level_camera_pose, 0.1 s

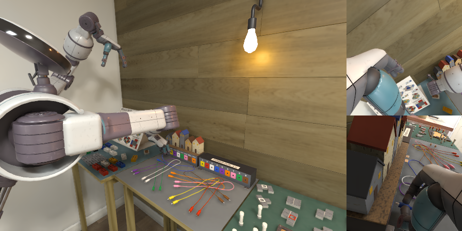R -64 543 1163, 24 95 21, 65 0 -76, 0, tips 25 44 133, 28 69 135, 9 56 78. L -358 -77 1109, 0 100 0, -69 0 -73, 119, tips 21 14 152, 30 -130 154, 6 -130 154. Base. Camera 570, 0 22 98, 100 2 0
R484636541524595521565500424000t500500500i500500500m500500500 L411481527500600500431500427119t500500500i500500500m500500500 B500500500

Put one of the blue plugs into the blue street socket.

Rt500506497i501494497m500500501
